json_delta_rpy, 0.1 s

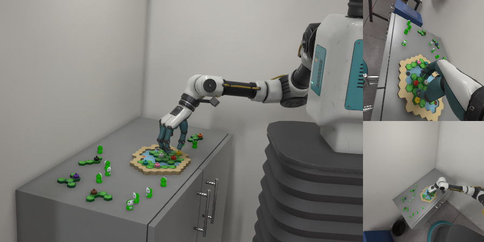R 404 -357 53, 0 0 -100, 77 64 0, 35, tips 15 22 124, 24 72 125, 6 72 126, -10 40 63, -22 40 58. Base. Camera 390 1076 607, 0 -95 -31, -100 -2 7

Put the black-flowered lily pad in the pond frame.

{"arm": {"position": {"x": -0.4, "y": 0.4, "z": -0.1}, "grip": 0.37}}
